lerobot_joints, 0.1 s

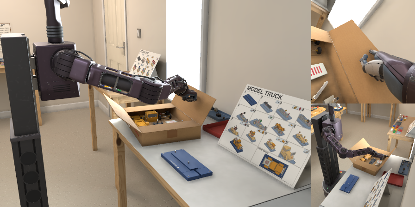R joints 69 28 -78 76 47 -38 31, 657 -39 125, 24 13 -96, 85 44 27, 0, tips 34 70 72, 22 122 80, 5 34 54, -8 32 49, -18 32 46. Torso joints 681. Base. Camera -109 -1347 575, 39 88 -28, 91 -41 -1
{"j1.pos": 68.6, "j2.pos": 28.4, "j3.pos": -77.9, "j4.pos": 76.0, "j5.pos": 47.4, "j6.pos": -38.2, "j7.pos": 31.0, "grip.pos": 0, "thumb_x.pos": 34.4, "thumb_y.pos": 69.6, "thumb_z.pos": 71.7, "index_x.pos": 22.2, "index_y.pos": 121.8, "index_z.pos": 80.1, "middle_x.pos": 4.7, "middle_y.pos": 33.6, "middle_z.pos": 53.8, "ring_x.pos": -8.0, "ring_y.pos": 32.1, "ring_z.pos": 49.1, "little_x.pos": -17.7, "little_y.pos": 31.8, "little_z.pos": 45.8, "t1.pos": 681.0, "forward.pos": 0.0, "left.pos": 0.0, "turn_left.pos": 0.0}

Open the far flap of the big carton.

{"j1.pos": 68.2, "j2.pos": 23.6, "j3.pos": -78.5, "j4.pos": 65.2, "j5.pos": 49.5, "j6.pos": -34.4, "j7.pos": 27.3, "grip.pos": 0, "thumb_x.pos": 34.7, "thumb_y.pos": 69.6, "thumb_z.pos": 71.5, "index_x.pos": 23.2, "index_y.pos": 124.8, "index_z.pos": 75.1, "middle_x.pos": 4.7, "middle_y.pos": 34.0, "middle_z.pos": 53.2, "ring_x.pos": -8.1, "ring_y.pos": 32.0, "ring_z.pos": 49.1, "little_x.pos": -18.2, "little_y.pos": 32.1, "little_z.pos": 45.7, "t1.pos": 681.0, "forward.pos": 0.0, "left.pos": 0.0, "turn_left.pos": 0.0}
